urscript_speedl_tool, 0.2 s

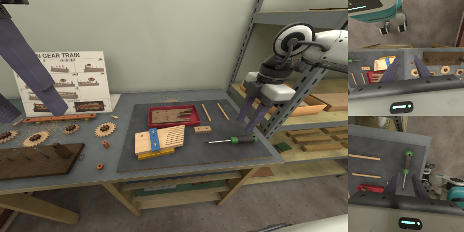R 261 299 306, 0 100 0, 8 0 -100, 45. L -217 109 142, 0 100 0, -97 0 -24, 56. Base. Camera 424, 0 65 76, 100 0 0

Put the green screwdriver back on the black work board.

speedl(in_tool([-0.001, 0.001, -0.046, 0.00, 0.00, 0.00]), a=5) # right
rq_move(124) # right
speedl(in_tool([0.000, 0.000, 0.000, 0.00, 0.00, 0.00]), a=5) # left
rq_move(144) # left
set_base([0.000, 0.000, 0.00])
